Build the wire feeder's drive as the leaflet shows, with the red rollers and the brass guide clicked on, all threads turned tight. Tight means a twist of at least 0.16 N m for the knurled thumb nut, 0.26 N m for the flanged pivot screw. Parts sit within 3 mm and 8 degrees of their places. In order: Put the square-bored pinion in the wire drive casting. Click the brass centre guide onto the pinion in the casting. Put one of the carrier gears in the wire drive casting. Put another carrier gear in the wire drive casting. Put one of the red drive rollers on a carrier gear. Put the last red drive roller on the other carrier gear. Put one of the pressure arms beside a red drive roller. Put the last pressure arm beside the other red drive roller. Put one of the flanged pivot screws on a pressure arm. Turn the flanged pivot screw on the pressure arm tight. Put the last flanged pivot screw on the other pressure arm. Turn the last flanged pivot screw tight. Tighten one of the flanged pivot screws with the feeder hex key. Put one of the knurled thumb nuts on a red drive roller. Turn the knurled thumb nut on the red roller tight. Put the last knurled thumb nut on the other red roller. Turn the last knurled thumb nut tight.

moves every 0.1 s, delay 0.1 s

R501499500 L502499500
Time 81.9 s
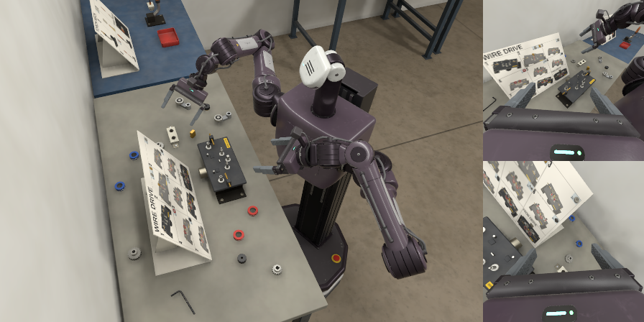C551 R439745503447573457416457532110e519724586 L516720434423550541547500588110e603726355

B498503495
L501500500 B492510484
B484520468
B477530454
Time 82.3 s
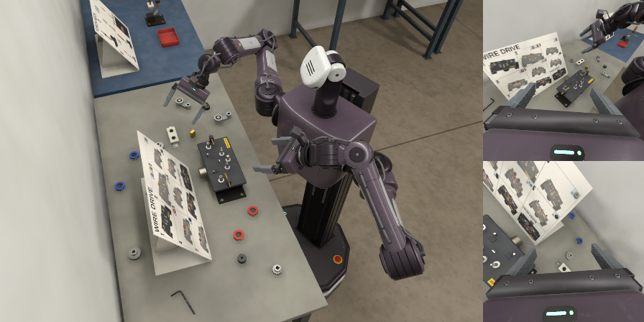C551 R442746507446574459416458535110e523724587 L516720436425550543550499587110e603726354

L508498500 B472538443
B469542436
B468544432
B469543433
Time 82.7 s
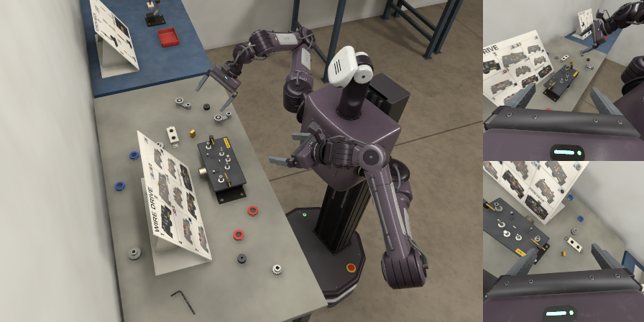C551 R472745526439573470425457550110e561724590 L532719443434550556565500576110e601727347

B472540439
B476534449
B481525461
B488515476
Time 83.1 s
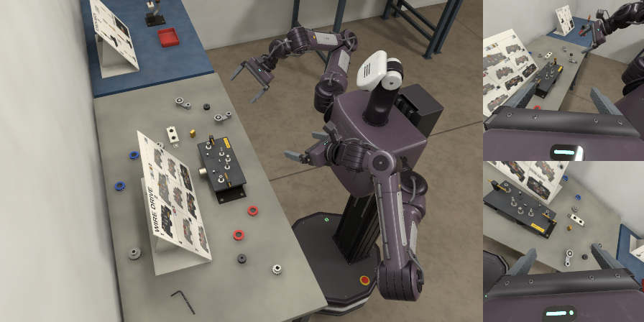C551 R501745539434573481434457562110e602724586 L545719446445550567577500564110e595726340

B496505491
hold
R497502502
hold
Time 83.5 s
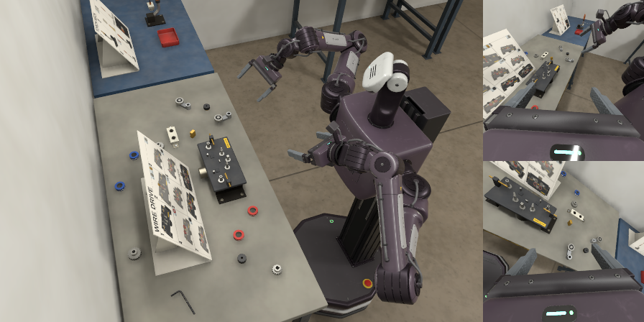C551 R504745541434573483436457564110e611724584 L546720447447550568579500561110e594726339

hold
hold
R502499499 L501500498
L495504497499499499500
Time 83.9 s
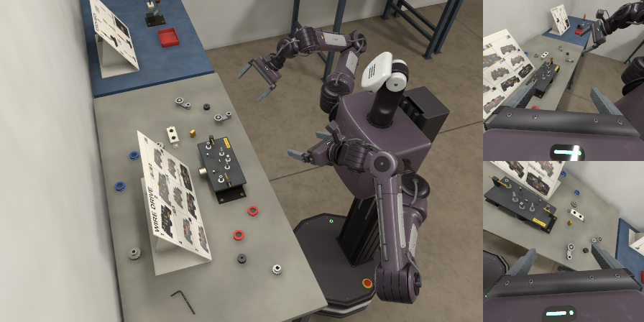C551 R505745541434573483436457564110e611724584 L547719447447550568579500561110e594726339

L489509493499497497500e504500498
L484514487498495496500e508500496
L479520480496493495500e509498497
L475527473495491494500e511498497
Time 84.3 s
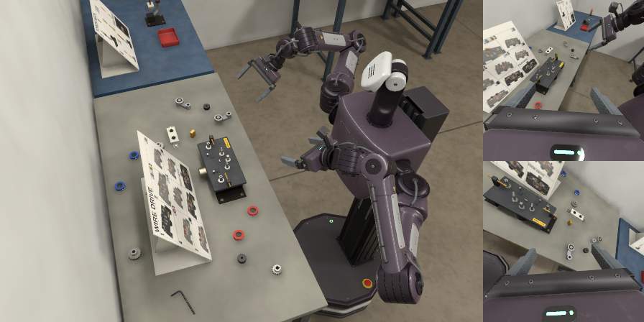C551 R504745541434573483436457564110e611724584 L540725442446554564575498566110e596726338

L473534466494489493500e514499495
L473541460494488491500e515501495
L474547454493487490500e516500495
L479551448492487490500e518499496
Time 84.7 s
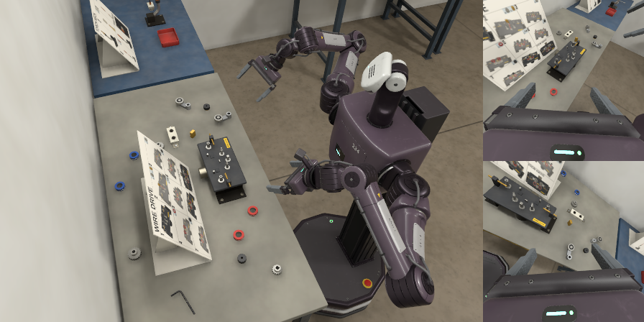C551 R504745541434573483436457564110e611724584 L528742427444567549563495578110e601726336

L486553444492487490500e520501496
L493554444492488489500e518502496
L499553445492489489500e516502497
L505549449492490490500e516501497
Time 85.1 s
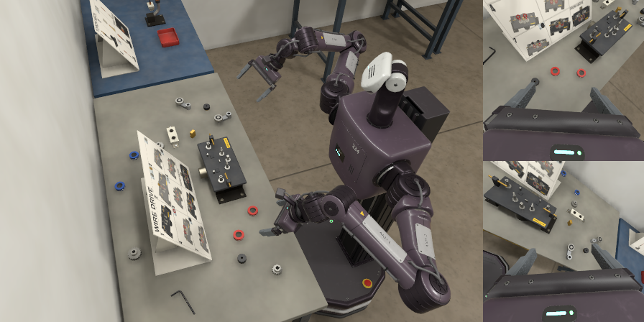C551 R505745541434573483436457564110e611724584 L522766403449581530547496588110e610727335

L510543455493491491500e513501499
L512536463494493492500e510502499
L511527472496495493500e507501499
L509518482497497495500
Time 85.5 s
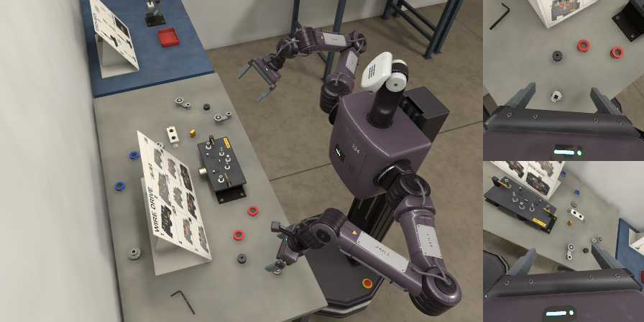C551 R505745541434573483436457564110e611724584 L525784384458589517536499593110e616727334

L505508491498498498500
hold
hold
hold
hold
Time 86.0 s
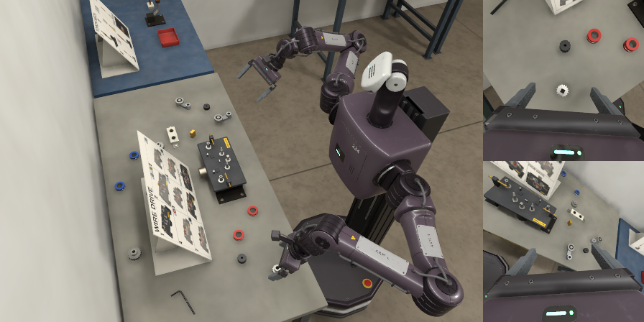C551 R505745541434573483436457564110e611724584 L527788380460591514533500594110e618728334

hold
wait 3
L501501501501500503460
L500504501503500506460
L501507500504500509460
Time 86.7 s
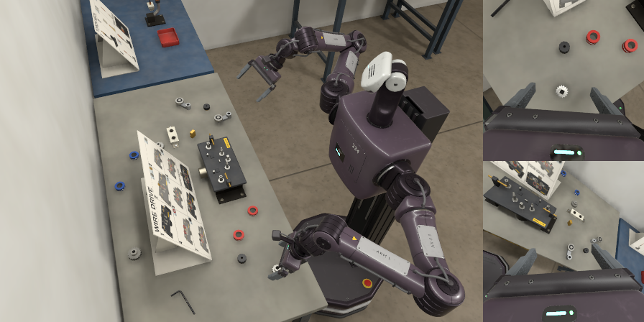C551 R504745541434573483436457564110e611724584 L527788381458589515533500594110e619728334

L501508500504500511500
L501509500503500509460
L501509500501500505460
L500506500500500502463
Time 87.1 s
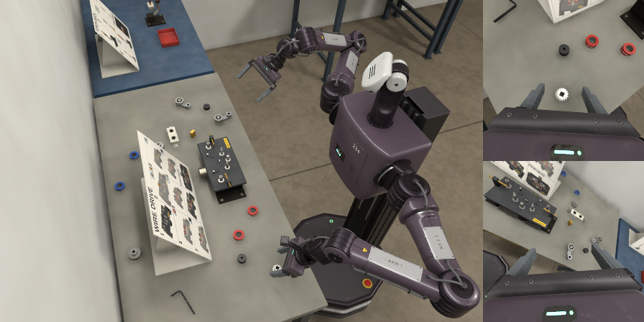C551 R505745540434573483436457564110e611724584 L527792381446582519533500594067e629731334

hold
hold
hold
hold
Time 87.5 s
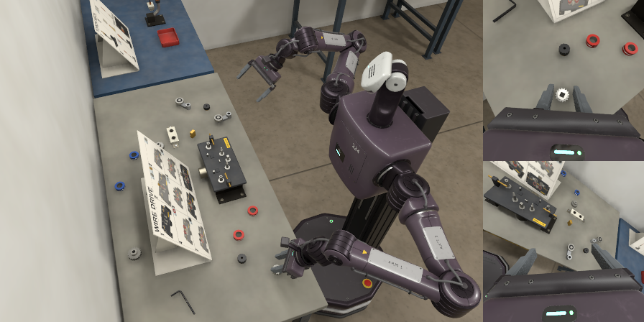C551 R504745541434573483436457564110e611724584 L526793381446582519533500594037e630732334

hold
hold
L502506500
L503512499
L503514499
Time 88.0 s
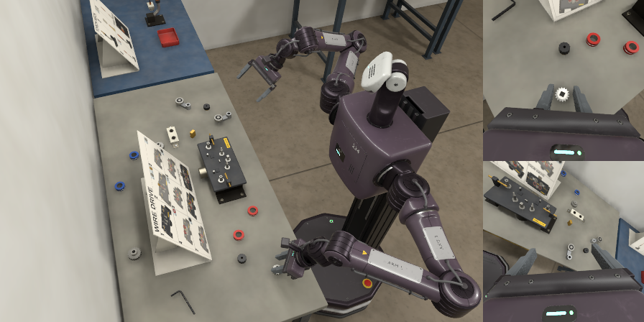C551 R504745541434573483436457564110e611724584 L527795381446582519533500594037e630732334

L502512499501500500462
L502507500
L501502500500500500500
hold
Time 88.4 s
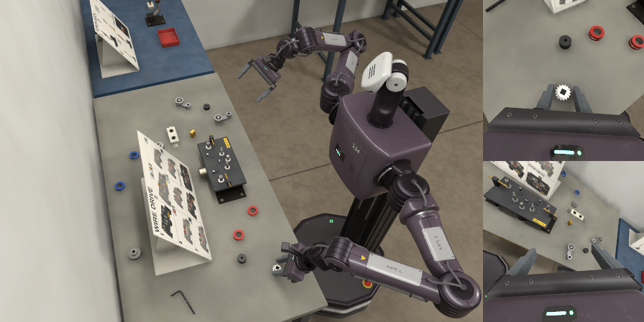C551 R505745540434573483436457564110e611724584 L527800380446582520533499594037e631733334

L501499500
hold
hold
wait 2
L500491502
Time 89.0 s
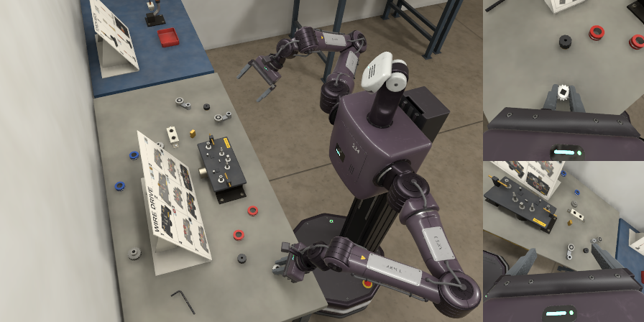C551 R505745540434573483436457564110e611724584 L527800380446582520533499594021e631733334

L498482507500501500500
L493477519500503500500
L489476532500504499500
L485475539499505499500e457490500
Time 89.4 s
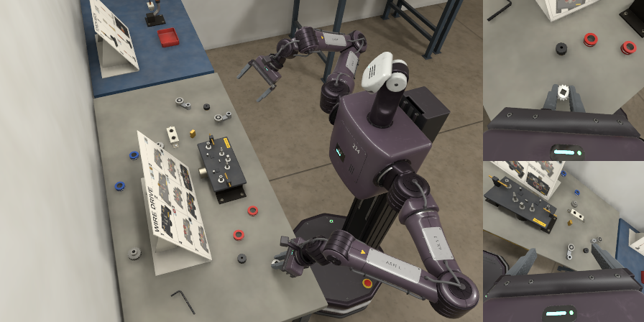C551 R505745540434573483436457564110e611724584 L526793384446582521535499594021e627732334

L484474541499506500500e455486503
L484474541500506500500
L485474542500506500500
L485474541500506500500
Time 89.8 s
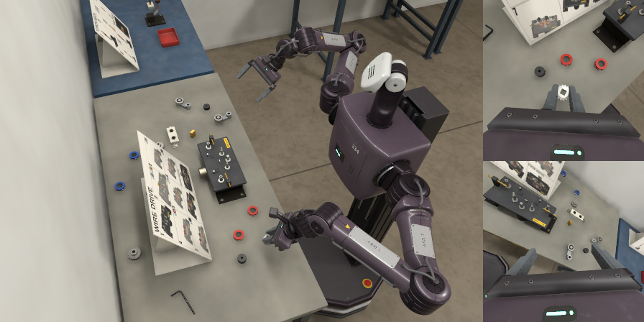C551 R504745541434573483436457564110e611724584 L518782402449583525543500590021e608727335

L484474542500506500500
L484475542500505500500
L484476542500506500500e460482524
L483482544500506500500e462483526
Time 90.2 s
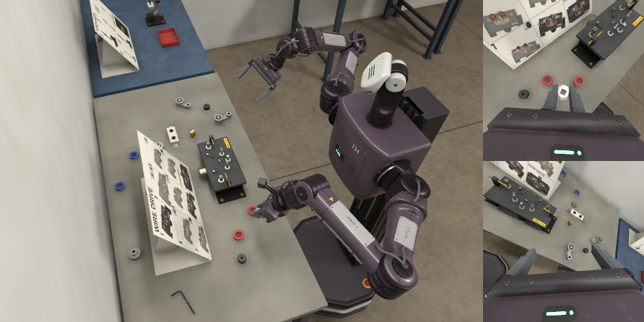C551 R504745541434573483436457564110e611724584 L511771421452583529551500586021e588720342

L483488546501506501500e464487529
L482494547501506501500
L482498546500506501500
L482499546500507501500
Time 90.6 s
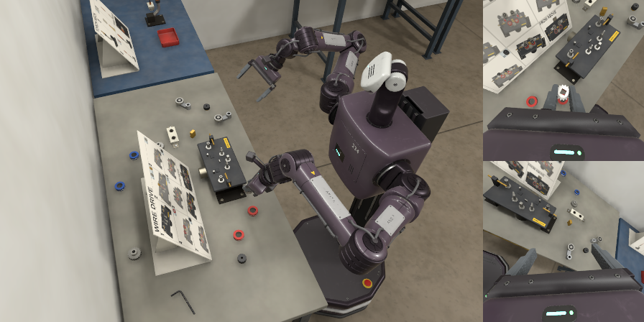C551 R504745541434573483436457564110e611724584 L503766441455583533559499581021e572714355

L482499547501507501500
L483500547501506501500
L483502546501506501500
L482506546501506501500
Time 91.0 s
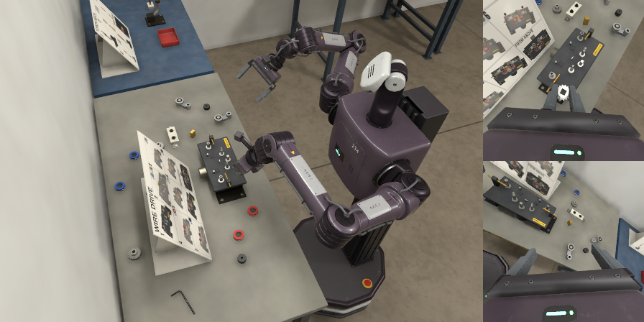C551 R504745541434573483436457564110e611724584 L494766463458583538567500575021e559713372

L483510545501506501500
L485512540500505501500
L487512533501504501500
L493513519501503501500
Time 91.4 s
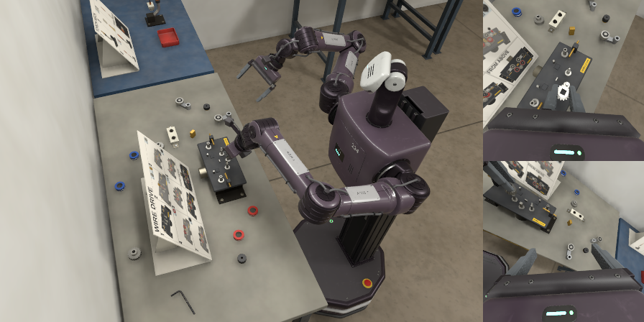C551 R504745541434573483436457564110e611724584 L486770483461582542573500568021e551714390

L498513507
L500508500
hold
hold
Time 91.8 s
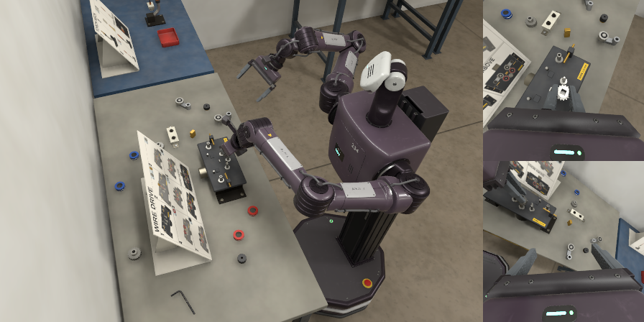C551 R504745541434573483436457564110e611724584 L483776489462582543575500566021e549717395

hold
hold
hold
L502499498
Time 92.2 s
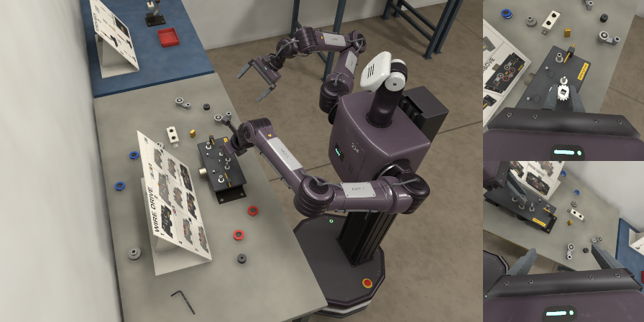C551 R504745541434573483436457564110e611724584 L483776489462582543575500566021e549717395

hold
L502498498
L502498499
hold
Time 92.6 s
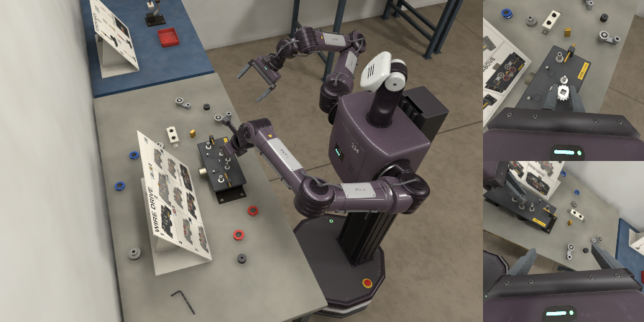C551 R504745541434573483436457564110e611724584 L484776488462582543575500566021e549717395

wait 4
L502501499
L502502499
L503503499
L503503499
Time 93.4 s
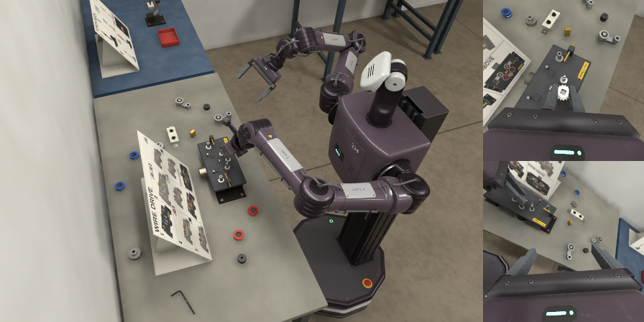C551 R504745541434573483436457564110e611724584 L484777488462582543575500566021e549718395

L502503499
L501502499
L501502499
L502502499
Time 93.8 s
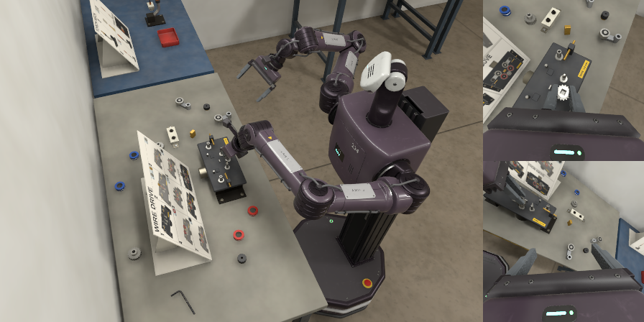C551 R504745541434573483436457564110e611724584 L484778488462582543575500566021e549719394

L502501499
hold
hold
L501503499
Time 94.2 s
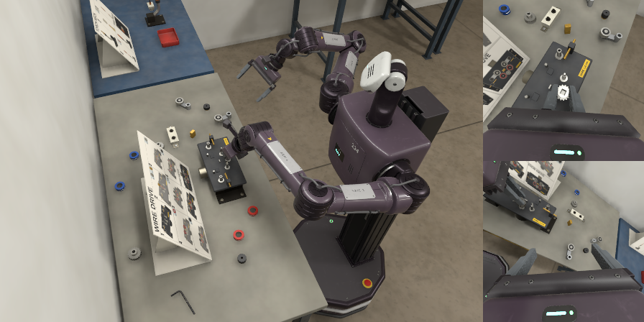C551 R504745541434573483436457564110e611724584 L484779488462582543575500566021e549719394

L501508499
L501510500
L502509500
L502505499
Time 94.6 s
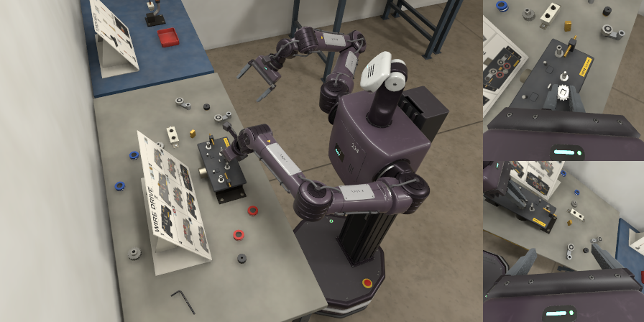C551 R504745541434573483436457564110e611724584 L484783488462582543575500566021e549721394

hold
hold
R501499499
R498499499498500500500
R494499498495501499500e491503505
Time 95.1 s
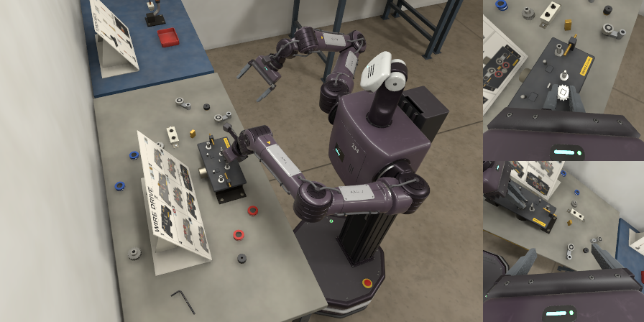C551 R504745541434573483436457564110e611724584 L484784488462581544575500566021e549721394

R490499497492502499500e485507506
R485501496489503498500e480510508
R479503495486504497500e474512509
R474506494484504496500e470512507
